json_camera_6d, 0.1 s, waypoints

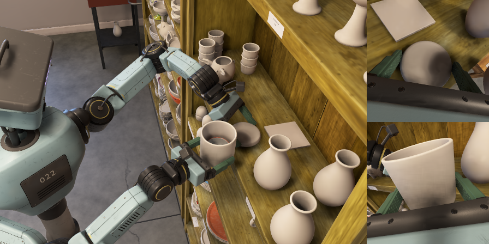R 95 77 969, 79 -37 49, 61 56 -57, 96. L 191 32 1077, 61 77 17, -54 57 -61, 101. Camera 2237, 0 -72 -69
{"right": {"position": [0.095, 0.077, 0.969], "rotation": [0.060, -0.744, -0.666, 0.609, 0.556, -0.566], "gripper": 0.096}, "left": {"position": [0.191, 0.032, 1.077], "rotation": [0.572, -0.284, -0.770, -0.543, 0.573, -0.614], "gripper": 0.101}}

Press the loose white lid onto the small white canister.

{"right": {"position": [0.095, 0.076, 0.969], "rotation": [0.058, -0.742, -0.668, 0.610, 0.556, -0.564], "gripper": 0.086}, "left": {"position": [0.190, 0.032, 1.077], "rotation": [0.571, -0.281, -0.771, -0.549, 0.568, -0.613], "gripper": 0.067}}
